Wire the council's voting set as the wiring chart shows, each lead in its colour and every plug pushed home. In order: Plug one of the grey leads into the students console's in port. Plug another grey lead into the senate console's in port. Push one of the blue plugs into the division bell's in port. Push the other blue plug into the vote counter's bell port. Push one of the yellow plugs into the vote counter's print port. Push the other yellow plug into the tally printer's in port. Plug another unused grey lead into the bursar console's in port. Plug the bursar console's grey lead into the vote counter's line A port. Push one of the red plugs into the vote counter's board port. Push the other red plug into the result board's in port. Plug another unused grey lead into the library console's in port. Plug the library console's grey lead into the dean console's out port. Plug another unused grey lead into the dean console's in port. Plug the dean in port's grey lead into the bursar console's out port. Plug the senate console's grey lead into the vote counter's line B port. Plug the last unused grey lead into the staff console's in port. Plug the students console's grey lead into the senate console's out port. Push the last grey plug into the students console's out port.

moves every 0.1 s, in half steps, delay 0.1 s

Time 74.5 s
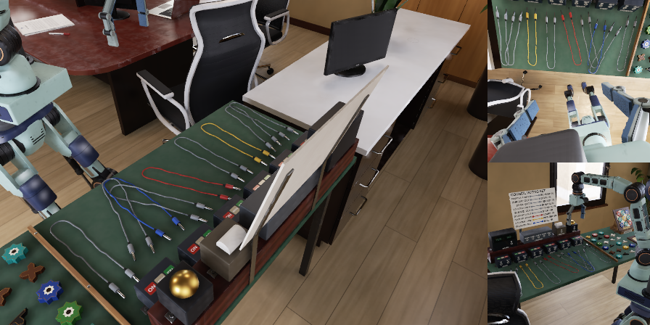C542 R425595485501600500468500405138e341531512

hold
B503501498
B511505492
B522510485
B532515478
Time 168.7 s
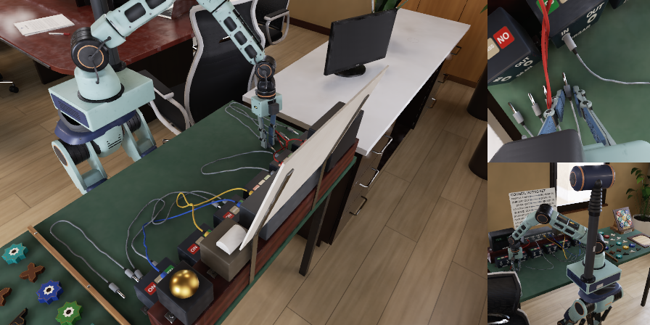C542 R530700505511598486417501444023e460572532

hold
hold
hold
hold
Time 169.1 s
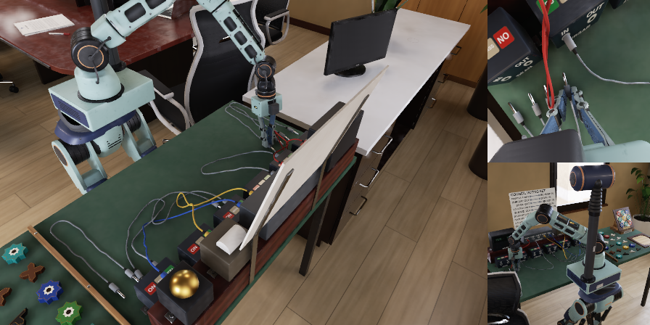C542 R530700505510598485417501444013e460572532

hold
hold
R496476493500498500500
R487452482500494500500
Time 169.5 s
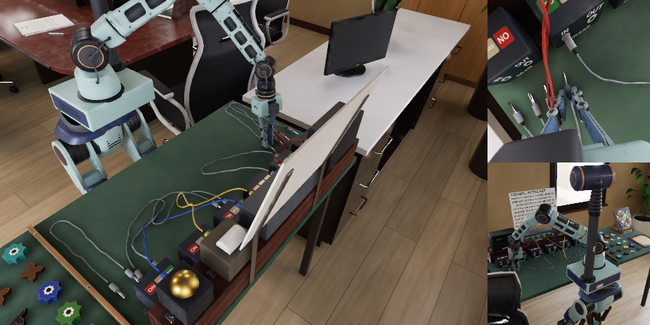C542 R530698505511598485417501444012e459571531

R467442462501490501500e470446479
R450448443501484501500
R440464430500480500500
R434482424499480501500
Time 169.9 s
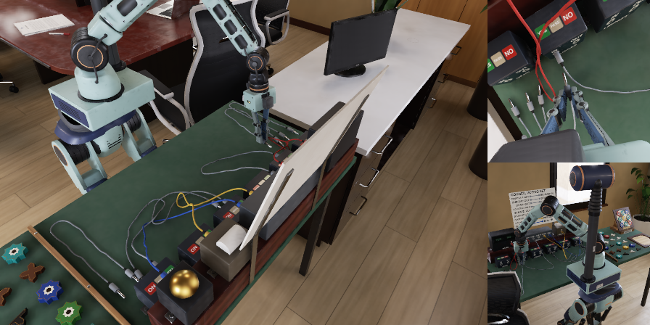C542 R521688496513598487423502436012e453561526

R431496422500478503500
R435504420500480503500
R445514419500484503500
R454524419500486500500
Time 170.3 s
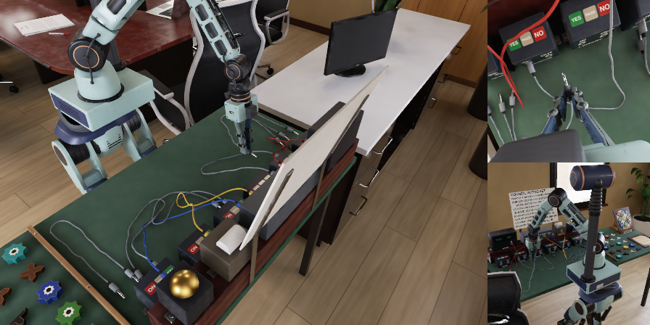C542 R505688476513598489435500424012e447551508

R475530428500492500500
R495526445
R511516463
R517506477
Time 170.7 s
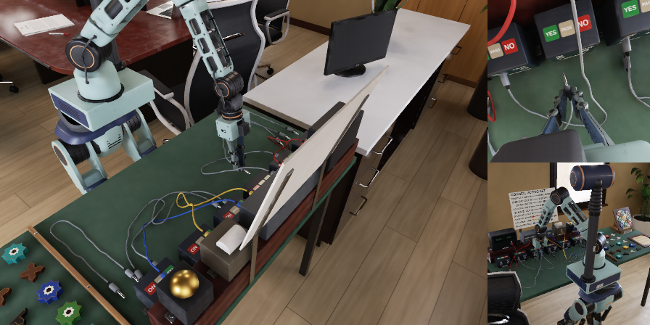C542 R503693464513598489438500422012e449553499

R514500489
R510500493
hold
R501500499
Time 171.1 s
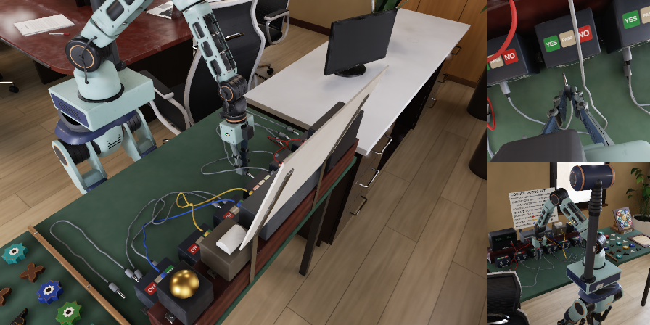C542 R505694461514598489438500422012e450556497

hold
hold
R507500496
R514500491
R517500488500498500500
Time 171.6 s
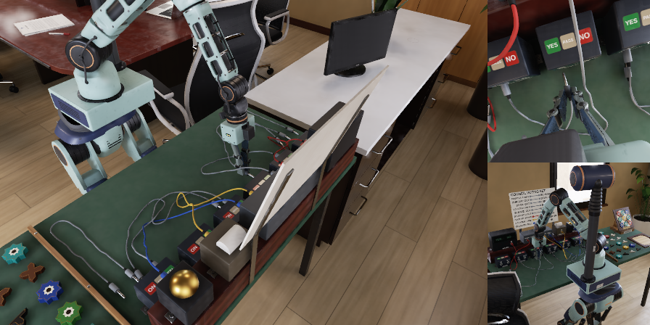C542 R506694460514598489438500422012e451556497

R518500484
R522500480500500497500
R531498477
R534498474
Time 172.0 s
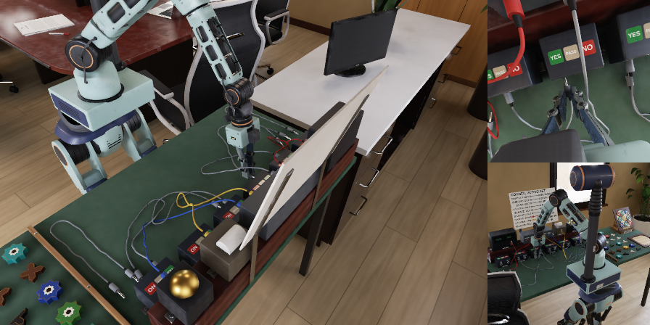C542 R510694457514598489438500422012e452558495

R535500473
R534498474
hold
R513498493
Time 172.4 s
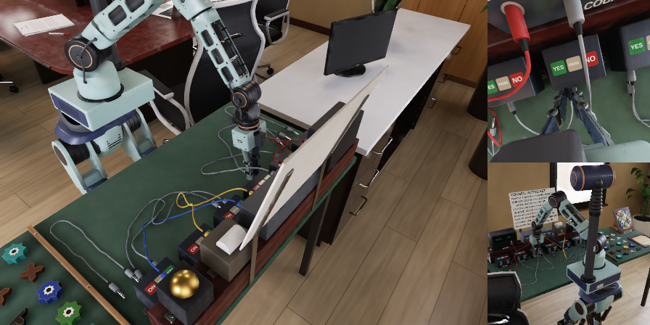C542 R514694454512599490438500422012e454561492

R506498497
R504498499
hold
hold
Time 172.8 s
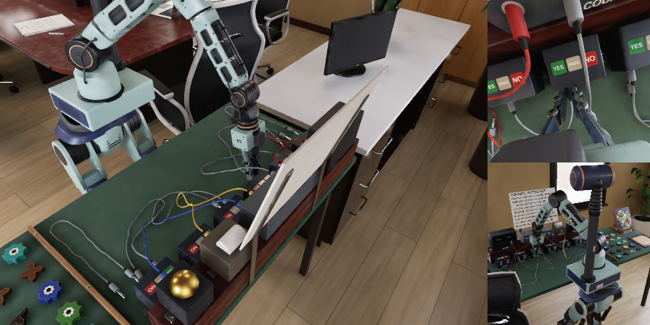C542 R514694454514599490438500422012e454561493

R501498501
R499498501499500499510
R497498503499500499509
hold
R499500501
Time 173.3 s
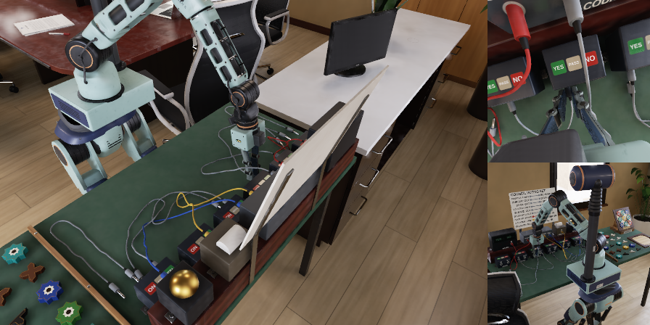C542 R514693455514598489438500422022e454560493

R500498500
R497482503
R497462509
R509450528500504500500
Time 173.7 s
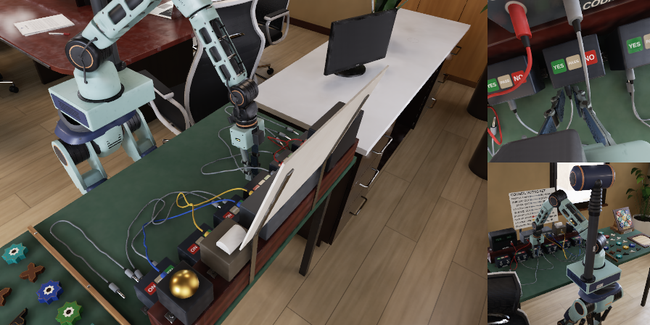C542 R513691455515598489438500422022e451557495

R523450551500510500500
R532460573499518501500
R536470586499526501500
R539482594500530500500
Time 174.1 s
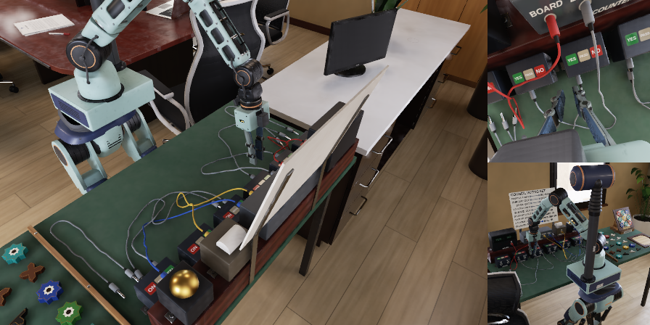C542 R517682465514598488432500427022e450554504

R539492594500532500500
R541498596500532500500
R541504593500530500500
R544510593500526500500
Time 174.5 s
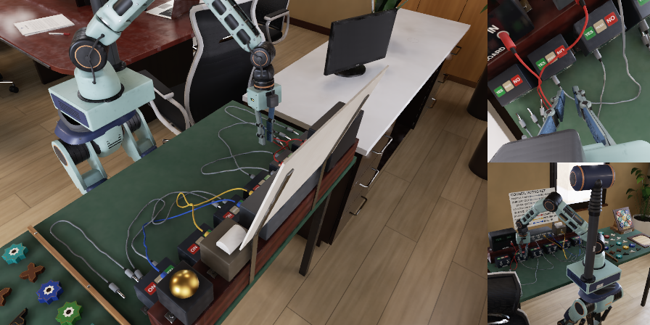C542 R526679486511598485417501445022e452558520

R544516587500522500500
R541520573501514499500
R533522558501506499500e519542532
R526520539
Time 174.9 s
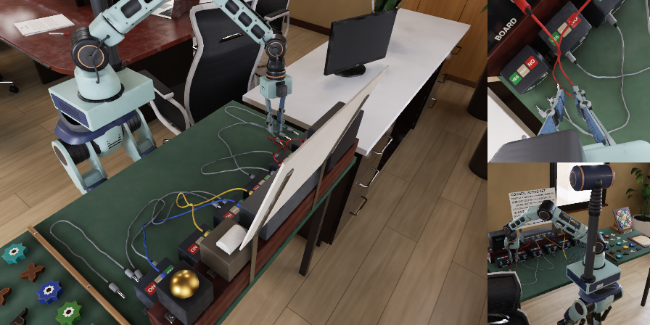C542 R536682505508598484409501459022e457568532

R520516525
R510508510
hold
hold
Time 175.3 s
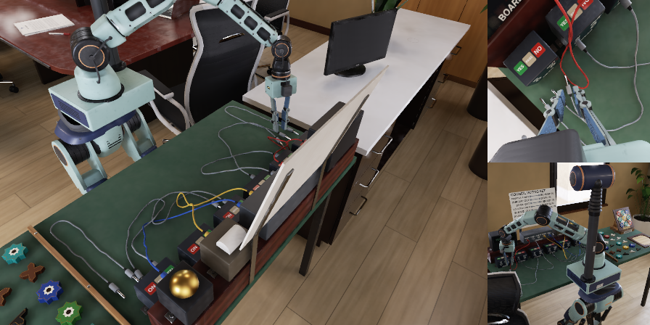C542 R540685511508598484408501460022e459574535

hold
hold
R499512507500500500496
R497526514
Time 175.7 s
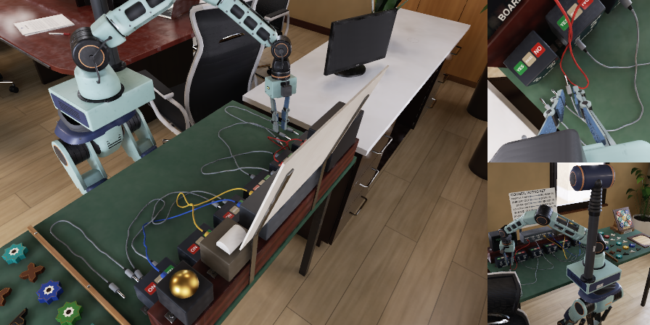C542 R540685511508598484408501460022e459573535

R499542516500502500500
R497550511
R499548507
R500540503500500500500
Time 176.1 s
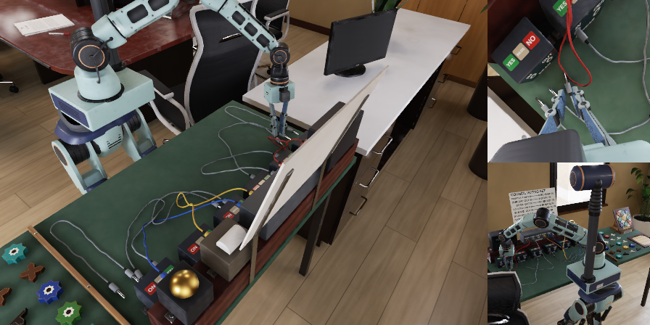C542 R540694514508598484408501461018e461578537

R500526500
R500512500
R500504500
hold
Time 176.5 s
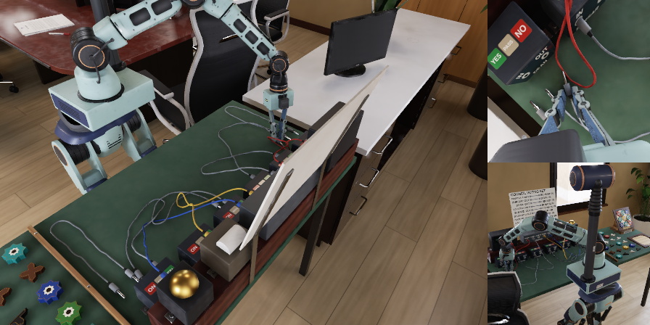C542 R540700514508598484408501461018e463582537

R499500499500500500482
hold
R500500500
hold
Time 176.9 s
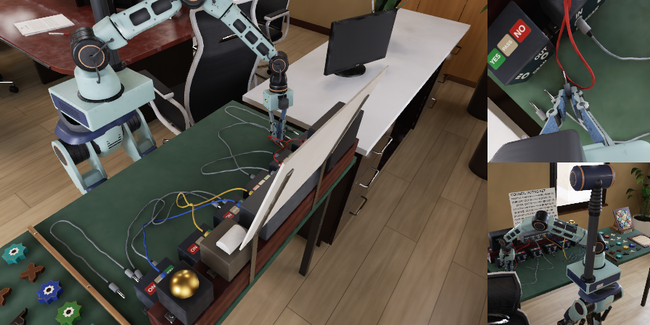C542 R539700514508598484408501461013e463582537

hold
hold
hold
hold
R497486500500486500500
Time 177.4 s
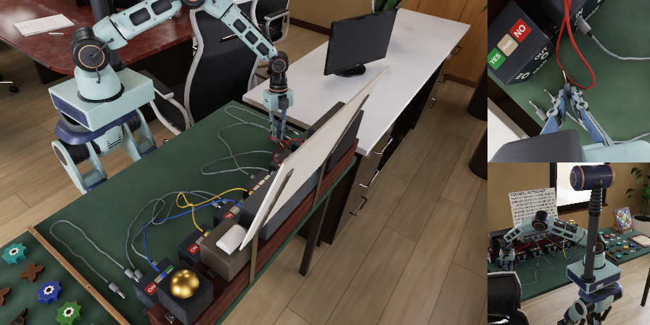C542 R540700514508598484408501461012e463582537

R494472500500474500500
R490470499500468500500
R487478499500466500500
R486482495500464500500
